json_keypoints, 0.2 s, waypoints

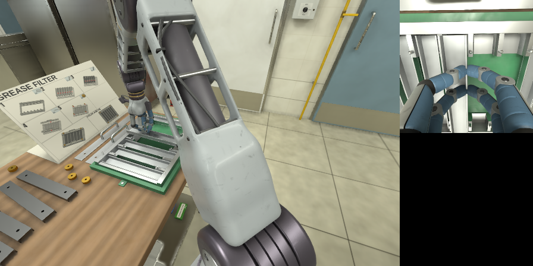R 875 -176 68, 0 0 -100, 38 -92 0, 0, tips 18 -5 145, 18 7 145, -18 6 145, -18 -6 146. Base. Camera 277 126 535, 53 -58 -62, -74 -67 0
{"arm": {"points": [875.0, -176.5, 187.7, 871.0, -166.7, 67.7, 878.6, -185.2, 67.6], "thumb": [18.3, -5.3, 144.6], "index": [18.4, 6.5, 144.9], "middle": [-18.4, 6.2, 145.5], "ring": [-18.4, -5.7, 145.7]}, "base": [0.0, 0.0, 0.000]}

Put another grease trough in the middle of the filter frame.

{"arm": {"points": [874.5, -176.3, 187.0, 873.0, -165.1, 67.1, 880.4, -183.7, 66.9], "thumb": [17.8, 23.8, 124.5], "index": [18.4, -35.5, 111.0], "middle": [-18.4, -37.6, 109.5], "ring": [-18.4, 37.7, 108.3]}, "base": [-0.2, 0.5, 0.000]}
